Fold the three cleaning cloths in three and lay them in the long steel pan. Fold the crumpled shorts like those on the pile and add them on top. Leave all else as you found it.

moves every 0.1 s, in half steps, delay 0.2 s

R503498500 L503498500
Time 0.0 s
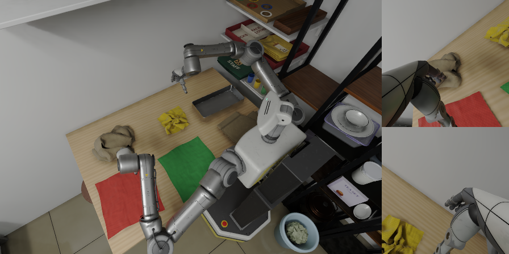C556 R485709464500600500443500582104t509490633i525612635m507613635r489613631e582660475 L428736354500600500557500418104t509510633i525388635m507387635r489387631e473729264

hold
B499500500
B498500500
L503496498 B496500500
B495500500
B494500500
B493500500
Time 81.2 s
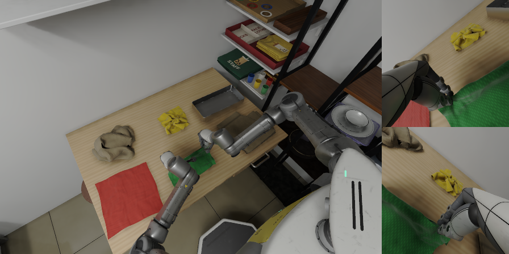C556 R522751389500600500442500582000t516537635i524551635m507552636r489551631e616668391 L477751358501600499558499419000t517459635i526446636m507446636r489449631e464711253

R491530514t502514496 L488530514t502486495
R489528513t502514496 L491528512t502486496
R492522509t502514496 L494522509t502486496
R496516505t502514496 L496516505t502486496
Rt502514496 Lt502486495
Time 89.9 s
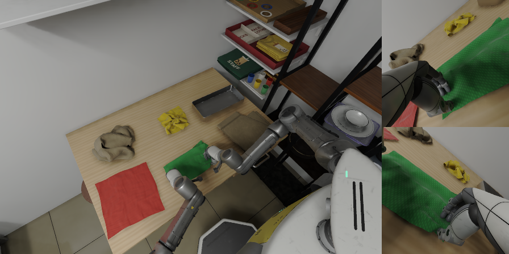C556 R532766371499600501442499581021t516533633i524570635m507571635r489567631e621682385 L484766340500600500557500418018t516466635i525433636m507432635r488432632e469717236

Rt500503499i500498499r500496500 Lr500499500
Rt500501500i500499500r500499500 L500500497t500494499i499503499m500502500r500504500
R499500498r500501500 Lt501493498i499504498m500502499r500507500
Rr500502500 Lt500495499i500503499
R500500497 L502500499t500499500m500501500
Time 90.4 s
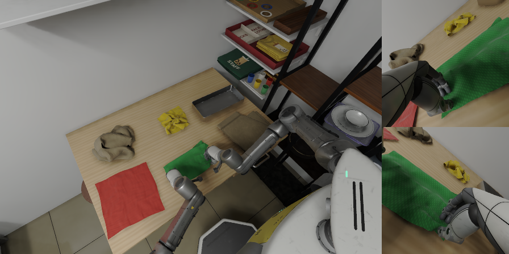C556 R532766372499600501442498581015t516535634i525566635m507567635r489566631e621682385 L485766340500600500557500418013t516463634i525435635m507434635r488435632e469717236

R502500499 Lt499502501i500499501
L502500499
R502500499 Lr500501500
L502500499
R502502499 Lm500501500
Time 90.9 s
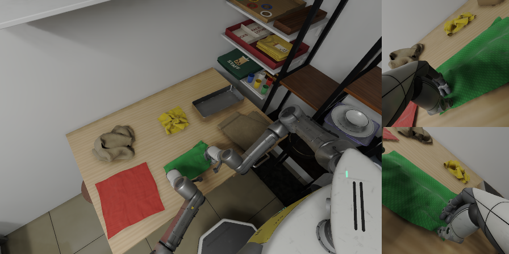C556 R531766371499600501442499581016t516535634i525566636m507567635r489567631e621682384 L485767340500600500557500418010t517462634i524436635m507435635r488440632e469717236

hold
L500502497
Lr500501500
R502500499
L500500500
Rt500499500
Li501500500
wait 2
R500494500 L500494500
R498488504 L498488501
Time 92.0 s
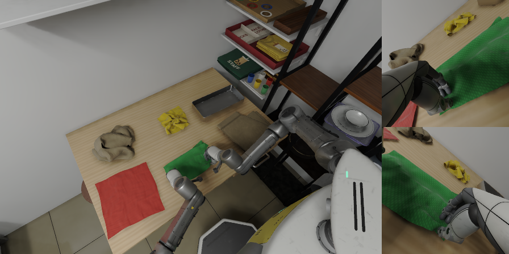C556 R531767371499600501442499581016t516535634i525566636m507567635r489567631e621682384 L485767340500600500557500418010t516462634i525437635m507436635r488441632e469717236

R496488505 L498488504500498500500
R494492505 L496492505
R492496506 L494496509t499503500i500496500m500498500r500494499
R493498508 L493496510
R495498504 Lr500493500
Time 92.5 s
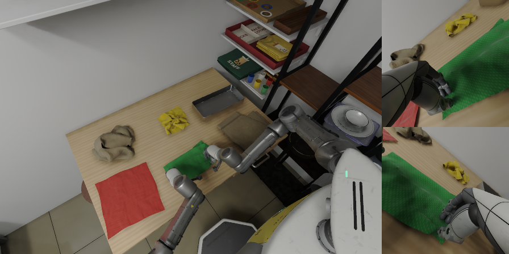C556 R530765373499600501442499581016t516534634i525566636m507567635r489567631e621681385 L484765341500600500558500419010t516462634i525437635m507436635r488441632e469717237

Lr500496501
hold
Ri500501500m500501500r500501500 Lt500501500m500499500r500498500
Rt499496500i500504500m500504500r500504500 Lt499505500i500496500m500495500r500495500
Rt499493500i500508500m500508500r500508500 Lt499508500i500493500m500492500r500492500
Rt498490500i500510500m500510500r500510500 Lt498510500i500490500m500490500r500490500
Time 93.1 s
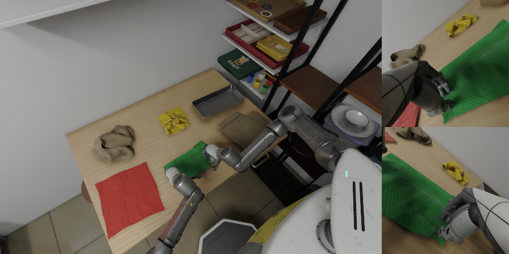C556 R529765374499600501442499581016t516534634i525567636m507567635r489567631e620681385 L483765343500600500558500419016t516465634i525433635m507434635r488433632e469717238

Rt498489500i500511500m500511500r500511500 Lt498511500i500489501m500489501r500489500
Rt499491500i500509500m500508500r500508500 Lt499509500i500491501m500491501r500491500
Rm500505500r500505500 Li500495500m500495500
hold
hold
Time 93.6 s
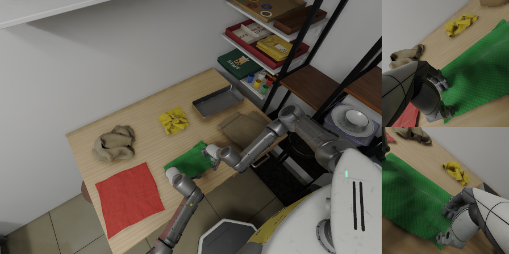C556 R529765374499600501442499581043t514521634i525580636m507581635r489581631e620681385 L483765343500600500558500419044t514479634i525419636m507419636r488419632e468717238

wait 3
R502500499 L502500499
R502504499 L500504500
R502506499 L500506500
R499504498 L500506500
L502502499
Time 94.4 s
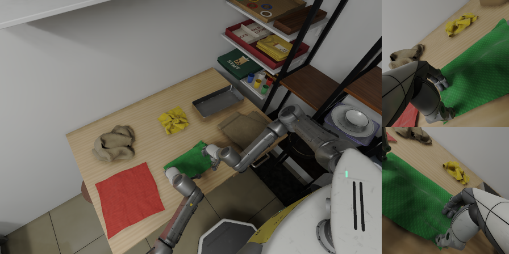C556 R530766374499600501442499581047t513519634i525583636m507583635r489583631e620681385 L483766343500600500558500419048t513481634i525418635m507418635r488417631e469717238

hold
hold
R502500499
R502504499 L502500499
R502506499 L502502499
R502506499 L502502499
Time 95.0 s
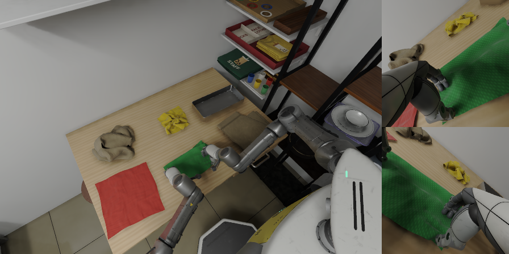C556 R529766374499600501442498581047t513519634i525583636m507583635r489583631e620682385 L483766343500600500558500419048t513481634i525418635m507418635r488417631e469717238

hold
L500502500
L500504500
Li499500500
L500504497
Li500499501m499499500
hold
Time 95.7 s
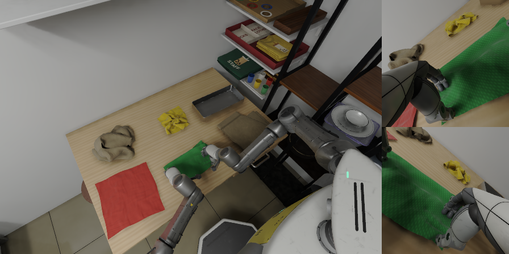C556 R529767374499600501442499581048t513519634i525583636m507583635r489583631e620682384 L483767343500600500558500419047t513481634i525418635m507418635r488417631e469717238

L500506497
hold
Li500498500
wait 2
Rt501505500i500496500m500496500r500496500 Lt501496500i501503500m501503500r500504500
Rt501508500i500493500m500493500r500493500 Lt501493500i501507500m501507500r500507500
Rt502511500i500490500m500490500r500490500 Lt502490500i500511500m500510500r500510500
R502506499t502512500i500489500m500489500r500489500 Lt502489500i500512500m500511500r500511500
Rt502511500i500494500m500495500r500495500 Lt501493500i500508500m500507500r500505500
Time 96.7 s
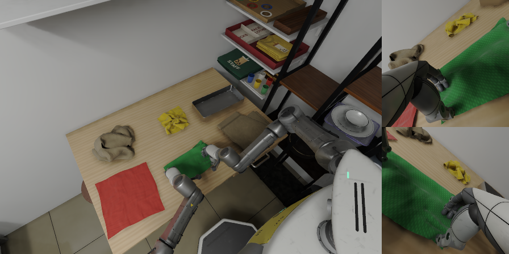C556 R529767374499600501442499581043t514520634i525579636m507579635r489579631e620682384 L483767343500600501558501419043t514478634i525419635m507420635r488420632e469717238

Rt501504500i500494500m500495500r500495500 Lt500496499i500502500m500501500r500505500
Rt501504500m500497500r500497500 Lt500492498i499504499m500502499r500505500
R503504500t500501500i500498500m500499500r500496500 Lt501491498i499506499m500503499
Rt501507499i500496499m500499500r500494500 Lt500493499
R502506499t501512497i499494498m500497499r500494500 Lt500496499
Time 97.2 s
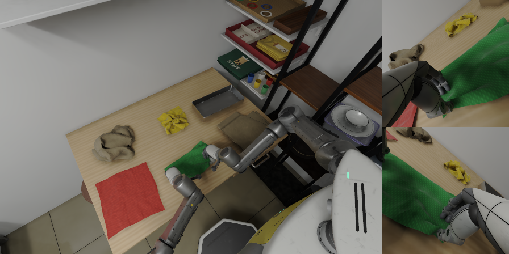C556 R529767374499600501442499581022t515530634i525568636m507568635r489568632e620682384 L483767343500600501558501419022t516467633i525429635m507429635r488432632e469717238

R502506499t501512497i499494498 L500506497t499497499i500503499m500502500r500502500
Rt500508498m500497499 Lt499497499
Rt500503500 Lt499498500i500502500r500502500
Rt499501500r500499500 Lt499499500m500501500
Rt499499500 Lt499498500i500502500r500501500
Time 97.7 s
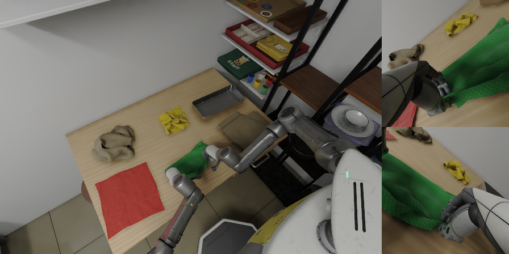C556 R529767374499600501442499581006t517541632i524562634m507565634r489561631e620682384 L483767343500600500558500419009t517459632i524435634m507434634r488436632e469717238

Rt499498501i501500501r500499500 Lt499498499m500502500r500502500
Rt499496501i501501501m500500501r500499500 Lt499498500
Rt499495502 Lt499499500i500501500
Rt499496501r500499500 Lt499500500
Lt499501500r500501500
Rt499497501r500499500 Lt499502501i500500501
Rt500501500i500499500m500499500 Lt499499500i500501500m500501500
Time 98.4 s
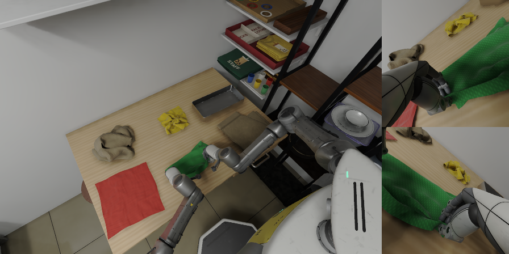C556 R529767374499600501442498581007t517540633i525561634m507564635r489560631e620682384 L483767343500600500558500419007t517458632i524436634m507435634r488438632e469717238

R502502499t500505498i499497499m500498499 L501504494t500496499i500502500
Rt500505498m500497499 Lt500495499i500503500m500502500r500501500
Rt500505499 Lt500496499
Rt500503500i500498500 L500504497t500497499m500502500
Rt500503500 Lt500497499i499503499m500502500r500501500
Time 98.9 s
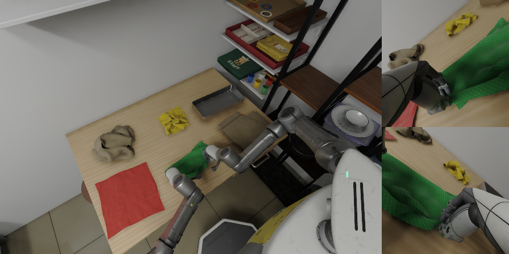C556 R529767374499600501442498581003t517542632i524560634m507563634r489559631e620682384 L483767343500600500558500419005t517457632i525438634m507436634r488439632e469717238

Rt500504499i500497499r500499500 L500504497t500497499
Rt500504499m500498500 Lt499498500r500501500
Rt500504499i500497499 Lt499498500r500501500
Rt500504499r500499500 Lt499498500i500502500m500501500
Rt500504499 Lt499497499m500502500r500501500
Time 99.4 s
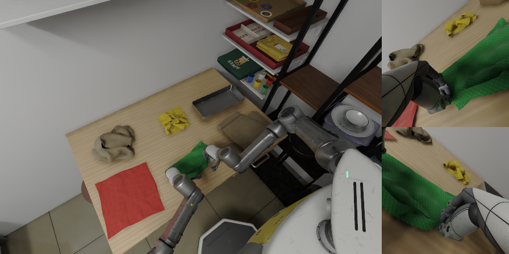C556 R529767374499600501442498581002t517543633i524559634m507562634r489558631e620682384 L483767343500600500558500419000t518455632i524440634m507438634r488441632e469717238

Rt500505498i499497499m500498499r500499500 Lt500497499i500503500r500501500
Rt500505498 Lt500497499m500503499r500502500
Rt500505498 Lt500497499
Rt500505499 Lt500496499i500503499
Rt500505499 Lt500496499
R502498499t500505499 L500502497t500496499
R502496499t500505498i500496499 L500498497t500496499
R502492499t500505498 L500494497t500496499m500502500r500501500
R502486499t500505498m499498500 L500488497t500496499
R502484499t500505499 L500484497t499497499i500503499
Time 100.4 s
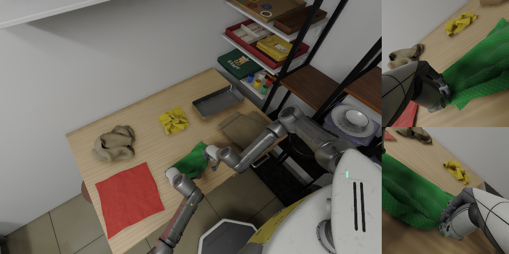C556 R529767374499600501442499581001t517543633i524559634m507561634r489557631e620682384 L483767343500600500558500419000t518454632i524441634m507440634r488443632e469717238

R502482499t500505499r500499500 L499482498t500497499m500501500r500501500
R502482499t500505498m500498499 L499482498t500497499
R502482499t500505498i499496499m500497499 L500482500t500497499m500501500
R502484499t500505498r500499500 L502482499t500497499
R500484500t500506498 L500484497t500497499
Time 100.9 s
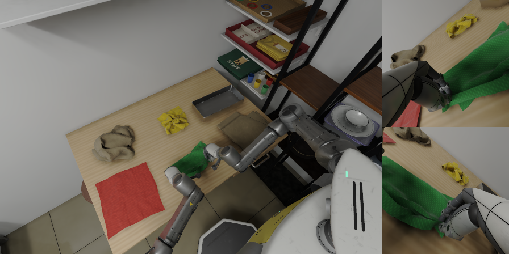C556 R530763374499600501442499581000t517543633i525559634m506561635r489556631e621680385 L483763343500600500558500419000t518453632i525442634m507442635r489445632e468717238

R500484500t500506499 L499484498t500496499
R502484499t500506498 L500484500t500496499
R502488499t500506498 L502488499t500496499i499504499
R502490499t500506498i499495499e494490505 L500492497t500496498m500502499r500501500
Rt500506498 Lt500496498
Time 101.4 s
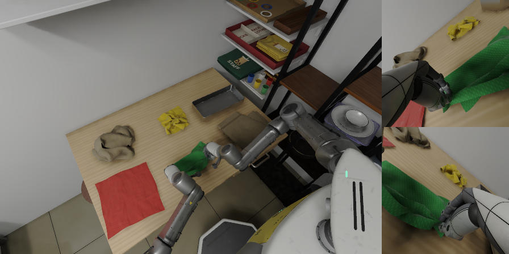C556 R530760374499600501442498581000t517543633i524558635m506560635r489555631e622678386 L482760343500600500558500419000t518453632i525442634m507442635r489445632e468716239

Rt500506498 Lt500496499
Rt500507498m500498499r500499500 L502498499t500496499
Rt500507498 Lt500496499i499504499
Rt500507498 Lt500496499
Rt500507498m500498500 Lt500496499r500499500
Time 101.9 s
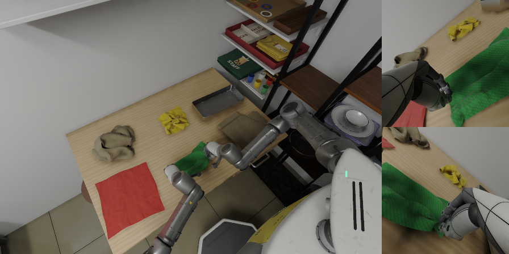C556 R530758374499600501442498581000t517543633i524558635m506559635r489555631e621677387 L482758343500600500558500419000t518453633i525442635m507443634r489446632e467716239

Rt500507498 Lt500495498i499505498
Rt500507498i500495498 Lt500496498i499504499r500498500
Rt500508498m500497499r500499500 L504498495t499505500i500497500m500494501r500492501
Rt500508498i499494498 L507498490t497517502i501487501m500488501r500481501
Rt500508497 L511500484t496523502i501482501m500484501r500477501
Rt500508497m500497499r500499500 L513500483t497519501i500483500m500485500r500485499
Rt501508497 L511500484m500489500r500493499
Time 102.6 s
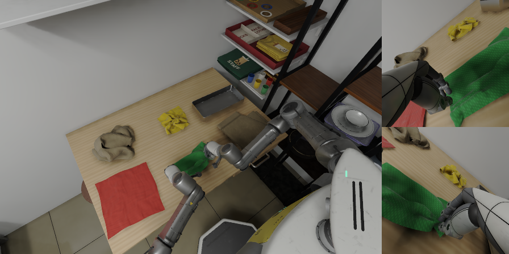C556 R530758374499600501442499581000t517543634i525558635m506558635r489553631e621677387 L483758342500600500558500419005t517458633i525438635m507438635r488437632e468716238

Rt501508497i499494498 L508502487
Rt501508497 L506504491
Rt501508497 L504506495
Rt501509497 L503508498
Rt501509497 L502512499
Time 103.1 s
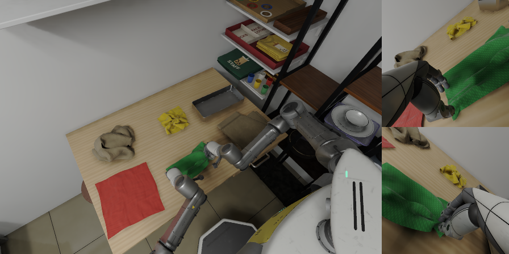C556 R530758374499600501442499581000t517543634i525557635m506558635r489552631e621677387 L485759339500600500558500419040t514477634i525421635m507421635r488421632e469717236

Rt501509497 L500516497
Rt501509497 L500518497
Rt501509497 L500518497
Rt501509497 L502518499
Rt501509497 L502516499
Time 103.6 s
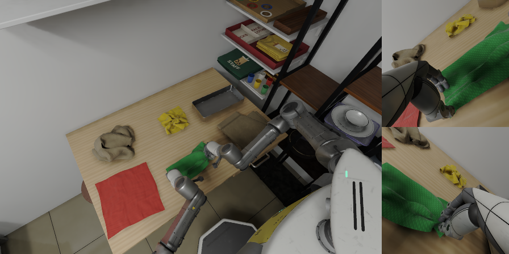C556 R530758374499600501442498581000t517543634i525557635m506558635r489552631e621677387 L485763339500600500558499419040t514477634i525421635m507421635r488421632e470718235

Rt501509497 L502510499
Rt501509497 L500504497
Rt501509497
Rt501509497
Rt501509497
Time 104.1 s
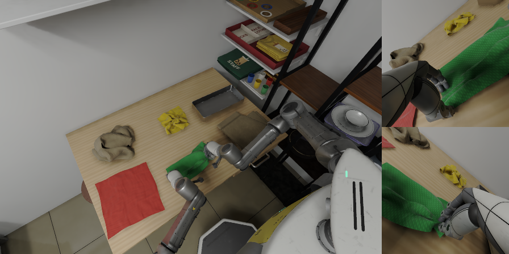C556 R530758374499600501442499581000t517543634i525557635m506558635r489552631e621677387 L486766339500600500558500419040t514477634i525421635m507421635r488421632e471719234

Rt501509497 Lt501496500i500502500m500502500r500503500
Rt501509497 Lt501494500i500504500m500505500r500506500
Rt501509497 Lt501494500i500504500
Rt501509497 Lt501495500i500504500m500505500r500506500
Rt501509497 Lt501496500i500504500m500505500r500506500
Rt501509497 Lt501496500i500504500m500505500r500506500
Rt501509497 Lt501496500i500504500m500505500r500506500
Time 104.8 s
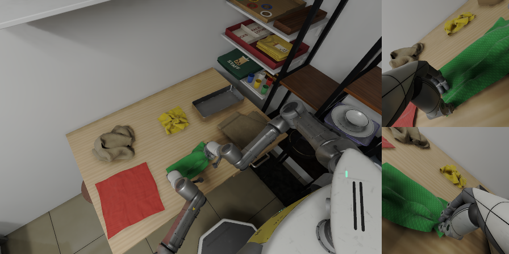C556 R530758374499600501442499581000t517543634i525557635m506558635r489552631e621677387 L485766339500600500558500419030t515471634i525425635m507426635r488427632e471719234

Rt501509497 Lt501496500i500504500m500505500r500506500
Rt501509497 Lt501496500i500504500m500505500r500506500
Rt501509497 Lt501496500i500504500m500505500r500506500
Rt501509497 Lt501496500i500504500m500505500r500506500
Rt501509497 Lt501496500i500504500m500505500r500506499
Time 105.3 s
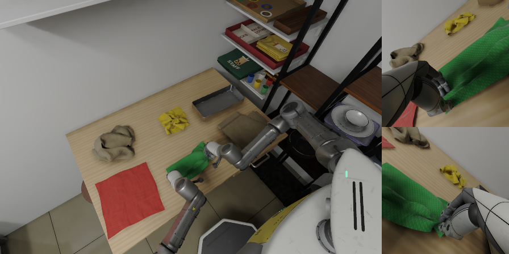C556 R530758374499600501442499581000t517543634i525557635m506558635r489552631e621677387 L485766339500600500558500419016t516465634i525432635m507434635r488437632e471719234

Rt501509497 Lt501496500i500505500m500505500r500506499
Rt501509497 Lt501496500i500505500m500505500r500506500
Rt501509497 Lt501496500i500505500m500505500
Rt501509497 Lt501496500i500505500m500506500
Rt501509497 Lt501495500i500506500m500506500
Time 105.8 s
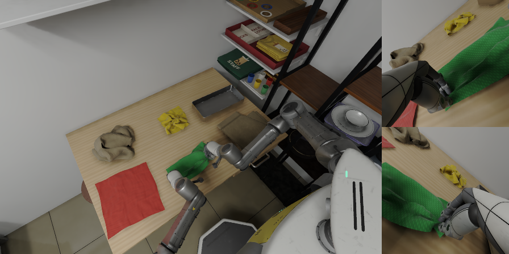C556 R530758374499600501442499581000t517543634i525557635m506558635r489552631e621677387 L485766339500600500558500419004t517459634i525438635m507441635r488446631e471719234

Rt501509497 Lt501493499i500506499
Rt501509497 Lt501497499i500507499m499503499
Rt501509497 Lt501491498i499505499m499505498
Rt501509497 Lt502486496i498506498m499506497
Rt501509497 Lt502483495i498507497m499507497
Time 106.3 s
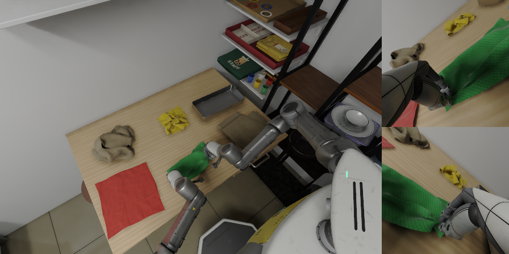C556 R530758374499600501442498581000t517543634i525557635m506558635r489552631e621677387 L485766339500600500558500419000t517460636i526444636m507445637r488449632e471719234

Rt501509497 Lt502483495
Rt501509497 Lt502482495
Rt501509497 Lt502482495i498506498
Rt501509497 Lt502482495
Rt501509497 Lt502482495
Rt501509497 Lt502482494
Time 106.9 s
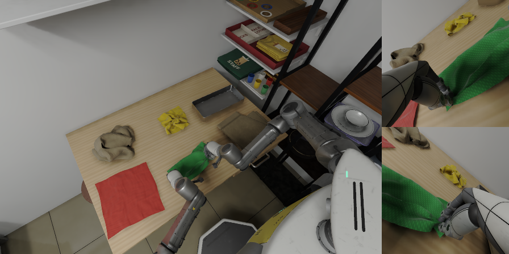C556 R530758374499600501442498581000t517543634i525557635m506558635r489552631e621677387 L485766339500600500558500419000t517460636i525447635m506446637r488449632e471719234

Rt501509497 Lt502482494
Rt501509497 Lt502482494
Rt501509497 Lt502482494
Rt501509497 Lt502482494
Rt501509497 L502498499t502482495
Rt501509497 L500494500t502482495
Rt501509497 L500490500t502482495
Rt501509497 L500486500t502482494
Rt501509497 L500482500t502484495e489492506
Rt501509497 L498480501t502485495
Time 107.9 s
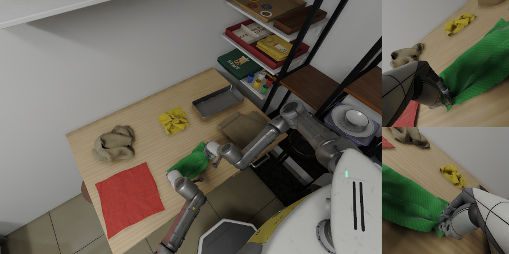C556 R530758374499600501442499581000t517543634i525557635m506558635r489552631e621677387 L485765339500600500558500419000t517458636i524447635m506446637r488449632e471718235

Rt501509497 L498480501t502485495
Rt501509497 L498482501t502485495
Rt501509497 L498484501t502485495
Rt501509497 L500484500t502485495
Rt501509497 L500486500t502485495
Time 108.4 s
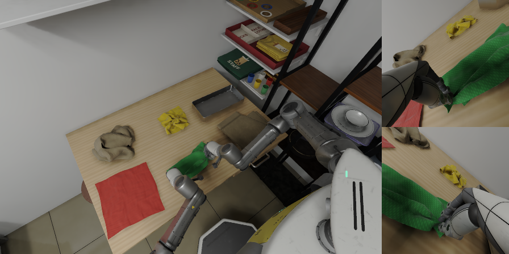C556 R530758374499600501442499581000t517543634i525557635m506558635r489552631e621677387 L485761340500600500558500419000t517457636i524448635m506445638r488449632e469717236

Rt501509497 L500490500t502485495
Rt501509497 Lt502485495
Rt501509497 Lt502485495
Rt501509497 Lt502485495
Rt501509497 Lt502485495
